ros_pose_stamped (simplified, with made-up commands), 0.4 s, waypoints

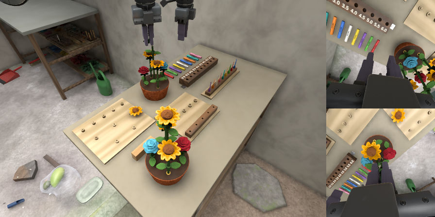R 75 7 297, 0 1 -100, -9 -100 -1, 9. L -18 189 252, 0 0 -100, 75 -66 0, 30. Base. Camera 723 -150 601, -67 22 -71, 32 95 -2
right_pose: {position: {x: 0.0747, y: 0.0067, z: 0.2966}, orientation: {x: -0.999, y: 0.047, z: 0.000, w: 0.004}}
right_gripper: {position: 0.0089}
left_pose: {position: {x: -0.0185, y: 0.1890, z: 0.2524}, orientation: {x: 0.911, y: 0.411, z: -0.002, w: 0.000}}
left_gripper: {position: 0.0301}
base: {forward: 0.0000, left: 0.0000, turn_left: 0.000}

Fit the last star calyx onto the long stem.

right_pose: {position: {x: 0.0729, y: 0.0091, z: 0.3001}, orientation: {x: -0.999, y: 0.047, z: 0.001, w: 0.004}}
right_gripper: {position: 0.0070}
left_pose: {position: {x: -0.0187, y: 0.1888, z: 0.2525}, orientation: {x: 0.912, y: 0.411, z: 0.001, w: -0.002}}
base: {forward: -0.0002, left: -0.0001, turn_left: 0.000}
